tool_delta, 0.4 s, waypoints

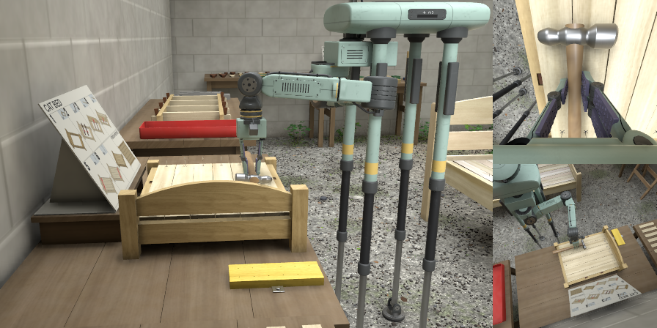R 13 378 1338, 1 100 -5, -100 0 -7, 23. Base. Camera 489, 0 26 96, 100 1 0

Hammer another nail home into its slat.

R501500488500500500477 B500500500
